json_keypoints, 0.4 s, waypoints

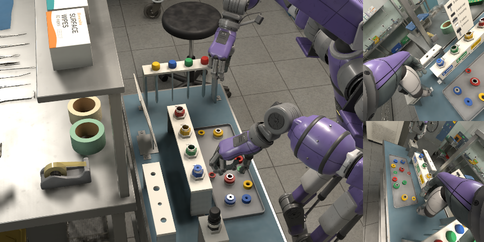R 372 -176 204, 0 -1 -100, 63 78 -1, 28, tips 15 25 124, 24 68 125, 6 69 125, -10 40 66. L 452 232 211, 0 0 -100, -97 22 0, 40, tips 15 -19 124, 23 -75 125, 6 -74 125, -10 -41 66. Base. Camera 773 1155 1268, -15 -72 -68, -98 19 1
{"right": {"points": [371.6, -174.5, 324.1, 356.8, -194.4, 204.3, 387.1, -156.9, 204.0], "thumb": [15.0, 25.3, 124.2], "index": [23.6, 68.4, 125.2], "middle": [6.4, 68.6, 125.1], "ring": [-9.9, 40.2, 66.1]}, "left": {"points": [451.4, 232.2, 330.8, 422.3, 238.7, 210.7, 480.8, 225.2, 210.8], "thumb": [14.8, -19.4, 123.9], "index": [23.3, -74.6, 125.0], "middle": [6.4, -74.4, 125.3], "ring": [-9.9, -40.7, 65.8]}, "base": [0.0, 0.0, 0.000]}

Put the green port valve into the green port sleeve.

{"right": {"points": [369.0, -87.4, 269.7, 352.9, -106.0, 149.9, 385.5, -70.6, 149.6], "thumb": [15.1, 25.0, 124.2], "index": [23.7, 67.9, 125.3], "middle": [5.9, 67.9, 125.3], "ring": [-10.0, 40.0, 66.7]}, "left": {"points": [394.3, 301.3, 374.1, 371.8, 321.8, 254.2, 416.7, 281.4, 254.1], "thumb": [14.7, -19.3, 123.9], "index": [23.3, -74.7, 125.0], "middle": [6.3, -74.1, 125.2], "ring": [-9.9, -40.7, 65.9]}}
